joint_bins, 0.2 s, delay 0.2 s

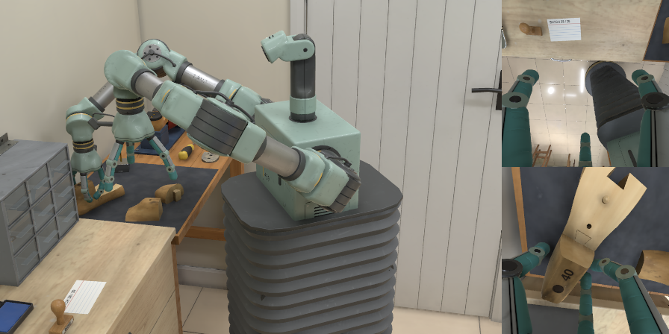R joints -54 139 16 82 -63 61 42, 527 -433 54, 1 2 -100, -63 78 2, 49, tips 0 -66 146, 12 9 147, -13 9 146. L joints 128 18 -97 87 -96 120 -62, 450 50 332, 0 0 -100, 0 -100 0, 142, tips 0 82 147, 71 -41 147, -71 -41 147. Torso joints 319. Base. Camera 657 1464 1001, -29 -86 -43, -94 33 -3

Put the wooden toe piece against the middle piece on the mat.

140 117 134 142 108 138 99 208 128 122 128 137 133 128 120 132 128 128 128 128 128 128 128 128 255 128 128 128 128 128 128 128 128 128 128 128 128 128
